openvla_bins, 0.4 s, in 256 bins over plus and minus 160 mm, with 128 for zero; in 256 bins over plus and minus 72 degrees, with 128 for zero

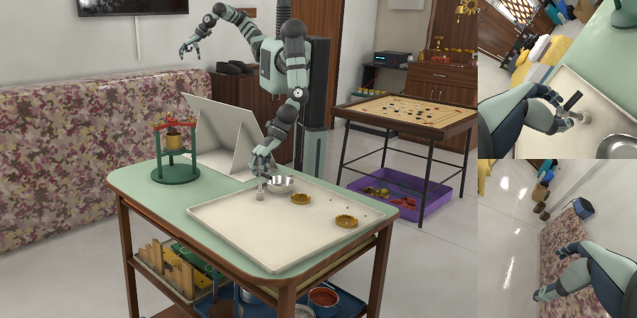R -244 -515 2126, -2 94 35, -100 1 -7, 74, tips 13 -4 105, 20 83 105, 5 83 105, -8 34 55. L 71 39 1375, -1 93 36, 79 -22 58, 32, tips 13 -17 105, 20 -63 105, 6 -62 105, -9 -34 56. Base. Camera 635, 0 -93 -36

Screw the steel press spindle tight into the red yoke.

128 128 128 128 128 128 235 128 128 128 128 128 128 128 128 128 128 128 128 128 128 128 128 128 128 61 128 121 128 128 132 128 128 133 128 128 128 128 128 128 128
